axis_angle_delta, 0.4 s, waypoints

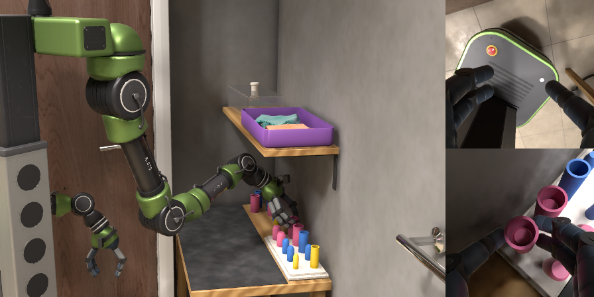R 627 -406 820, 2 -68 -73, -100 -4 1, 27, tips 0 -21 145, 12 23 146, -12 24 147. L 258 60 645, 0 0 -100, 45 -89 0, 56, tips 0 37 145, 12 -36 147, -12 -36 146. Base. Camera -873 -1267 1480, 77 59 -24, 61 -80 0

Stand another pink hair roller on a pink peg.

right position: 0.0 0.0 -0.3; rotation: 0.24 -0.60 0.76 0.1; gripper: 1.3; thumb: 0.0 0.2 0.0; index: 0.0 -0.2 0.0; middle: 0.0 -0.2 0.0
left position: 0.0 0.0 0.0; rotation: -0.33 -0.94 -0.02 0.1; index: 0.0 -0.1 0.0; middle: 0.0 0.0 0.0
base: 0.0 0.0 0.0
